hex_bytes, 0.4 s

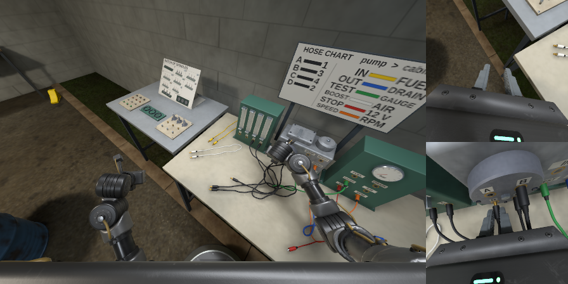R 351 634 458, 35 82 45, 79 0 -62, 13. L -342 579 323, -17 77 62, 98 8 18, 31. Base. Head 0 48. Camera 719, 0 74 67, 100 0 0

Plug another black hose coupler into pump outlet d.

8AA7F48858088677FBFF9800800800800800800B71800800800800800
